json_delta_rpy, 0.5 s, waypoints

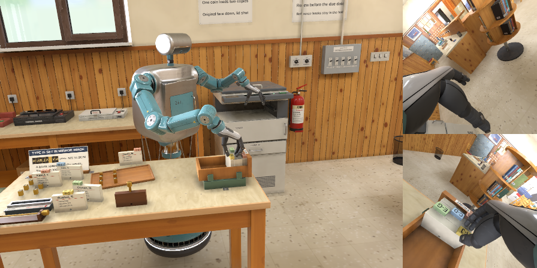R 618 -226 148, -4 7 -100, 73 68 2, 22, tips 15 27 125, 21 64 126, 4 65 125. L 346 470 219, 0 0 -100, -85 -52 0, 96, tips 15 12 123, 21 -106 124, 4 -106 125. Base. Camera 1306 -1275 631, -61 74 -30, 78 62 -5

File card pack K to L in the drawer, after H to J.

{"right": {"position": {"x": 17.9, "y": 47.9, "z": 28.2}, "rotation": {"roll": -3.8, "pitch": -2.2, "yaw": -18.3}, "grip": 0.38, "thumb": {"thumb_x": 0.0, "thumb_y": -6.8, "thumb_z": -0.5}, "index": {"index_x": 0.0, "index_y": 8.5, "index_z": -0.5}, "middle": {"middle_x": 0.0, "middle_y": 7.4, "middle_z": 0.0}}, "left": {"position": {"x": -0.2, "y": 0.1, "z": 0.1}}, "base": {"forward": -0.1, "left": -0.2, "turn_left": 0.0}}
